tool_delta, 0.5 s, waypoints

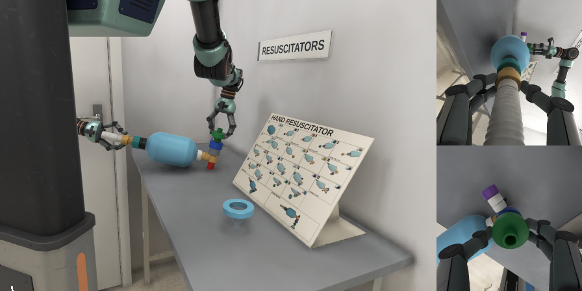R 13 236 1108, -18 98 -1, 90 16 -41, 48, tips 0 -32 145, 12 32 146, -12 33 146. L -376 269 1067, 98 21 -5, 22 -97 10, 31, tips 0 24 144, 12 -25 146, -12 -24 145. Base. Camera 396, 1 25 97, 100 -4 0

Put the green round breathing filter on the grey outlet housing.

R498500515500499500486t500541480i500465487m500464487 L501500500500500500485t500461479i500533485m500531486 B500500500
